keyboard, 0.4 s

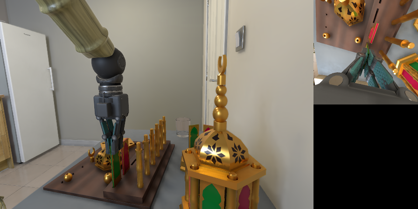R -127 188 449, 0 100 0, 97 0 -26, 4. Base. Camera 334, 0 16 99, 100 3 0

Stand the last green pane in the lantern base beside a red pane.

> d1 r78 q6 x4
